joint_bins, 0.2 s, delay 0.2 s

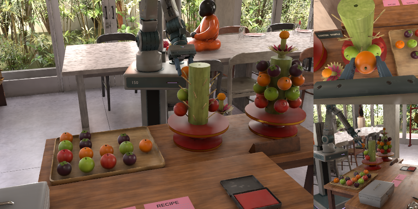R joints -20 8 9 138 46 -12 -39, 480 201 259, 64 21 -74, 33 -94 1, 47. Torso joints 514. Base. Camera 1686 184 590, -93 -8 -37, -8 100 -2

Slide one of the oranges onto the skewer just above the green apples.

127 128 128 128 129 127 127 104 128 128 128 128
